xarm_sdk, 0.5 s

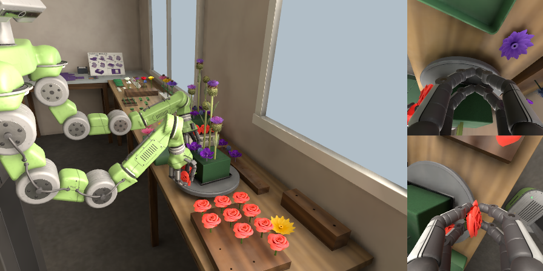R 563 -26 954, 23 14 -96, -82 -50 -27, 8, tips 20 -11 146, 18 13 146, -18 13 146, -18 -13 146. L 651 231 947, 19 -36 -91, 86 51 -2, 0, tips 18 7 146, 18 -6 146, -18 -7 146, -18 7 146. Base. Camera 392 -894 1530, 24 88 -40, 97 -25 4
right.set_servo_cartesian([562.7, -26.4, 954.0, -164.6, 0.0, -58.7])
right.set_gripper_position(54)
right.move_thumb(19.6, -11.4, 146.1)
right.move_index(18.4, 12.6, 145.8)
right.move_middle(-18.4, 12.8, 145.6)
right.move_ring(-18.4, -13.1, 145.9)
left.set_servo_cartesian([650.5, 231.0, 946.7, -178.8, 23.8, 121.2])
left.set_gripper_position(0)
left.move_thumb(18.2, 6.8, 146.1)
left.move_index(18.4, -6.2, 146.4)
left.move_middle(-18.4, -6.5, 145.5)
left.move_ring(-18.4, 6.5, 145.9)
base.move(0.0, 0.0, 0.0)

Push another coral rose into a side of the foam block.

right.set_servo_cartesian([561.5, -26.3, 953.2, -164.7, 0.0, -58.2])
right.set_gripper_position(0)
right.move_thumb(17.6, -3.4, 142.1)
right.move_index(19.4, 1.7, 141.8)
right.move_middle(-17.4, 2.8, 141.6)
right.move_ring(-17.4, -3.4, 142.6)
left.set_servo_cartesian([653.1, 230.1, 946.9, -179.9, 24.2, 120.8])
left.move_thumb(18.2, 4.6, 144.8)
left.move_index(18.4, -3.0, 144.9)
left.move_middle(-18.4, -2.9, 144.1)
left.move_ring(-18.4, 2.8, 144.3)
base.move(0.1, 0.1, 0.0)
